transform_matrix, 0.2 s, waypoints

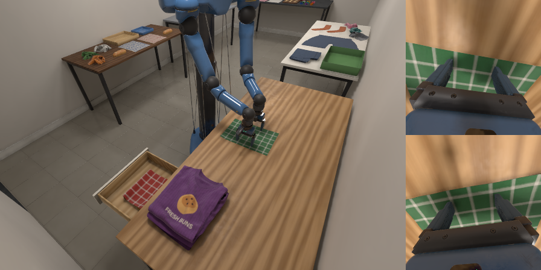R 570 -92 819, 0 0 -100, -88 -48 0, 93. L 488 58 818, 0 0 -100, 88 48 0, 91. Base. Camera 1310 -771 1798, -65 33 -68, 48 88 -4
right matrix: 0.477 -0.879 0.001 0.570 -0.879 -0.477 0.002 -0.092 -0.001 -0.002 -1.000 0.819; gripper: 0.093
left matrix: -0.481 0.877 -0.001 0.488 0.877 0.481 0.002 0.058 0.002 0.000 -1.000 0.818; gripper: 0.091
base: 0.000 0.000 0.000

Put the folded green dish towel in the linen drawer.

right matrix: 0.483 -0.876 0.002 0.569 -0.875 -0.483 -0.007 -0.092 0.007 0.001 -1.000 0.816
left matrix: -0.481 0.877 -0.001 0.488 0.877 0.481 0.000 0.058 0.000 -0.001 -1.000 0.815
base: 0.000 -0.001 0.000
